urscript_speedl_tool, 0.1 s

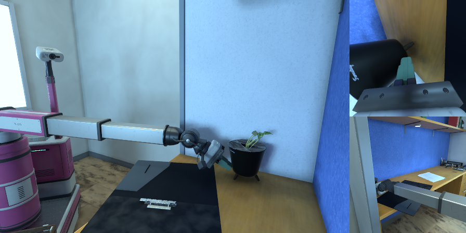R 207 336 657, 80 55 -25, -52 84 17, 0. Camera 1128, 0 20 98, 100 1 0

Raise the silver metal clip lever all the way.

speedl(in_tool([0.006, -0.013, 0.034, 0.00, 0.00, 0.00]), a=5)
rq_move(255)
